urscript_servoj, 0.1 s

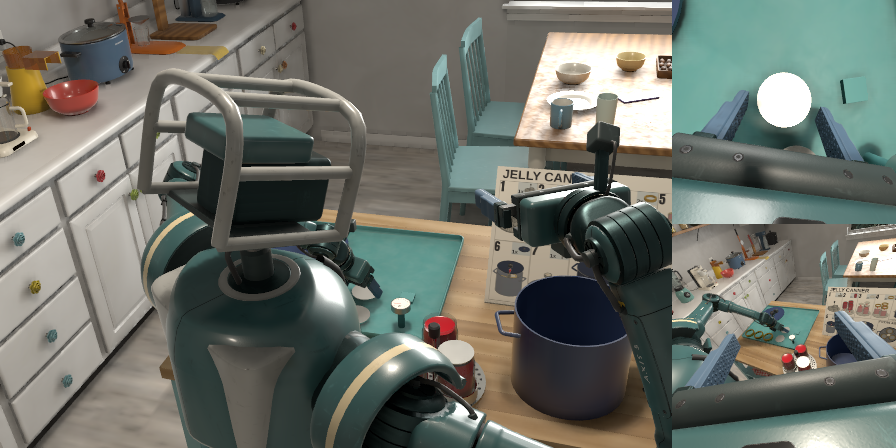R joints 67 64 7 124 -57 79 11, 291 -205 1454, 45 86 -24, 89 -46 1, 110. L joints 85 68 -118 101 -136 42 74, 504 399 905, 51 12 -85, 23 -97 0, 78. Torso joints 490. Base. Camera -345 -677 1876, 51 69 -51, 78 -63 -8
servoj([1.1632, 1.1116, 0.1159, 2.1725, -1.0035, 1.3701, 0.1974]) # right
rq_move(0) # right
servoj([1.4752, 1.1828, -2.0571, 1.7648, -2.3722, 0.7414, 1.2914]) # left
rq_move(75) # left
set_torso([0.490])
set_base([0.000, 0.000, 0.0000])

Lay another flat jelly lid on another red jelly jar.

servoj([1.4420, 1.1464, -2.0527, 1.7077, -2.3801, 0.7088, 1.3013]) # left
set_base([0.000, 0.000, 0.0001])
